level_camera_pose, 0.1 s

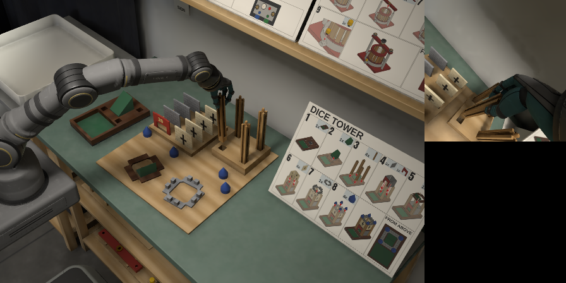R 21 904 1149, 0 100 0, 67 0 74, 13, tips 11 26 106, 19 52 104, 3 51 103. Base. Camera 1119, 0 68 73, 100 0 0
R505726537500600500567500574013t500500500i500500500m500500500 B500500500

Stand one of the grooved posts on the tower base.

R496718547499600499568501573000t501514497i499494498m500494497
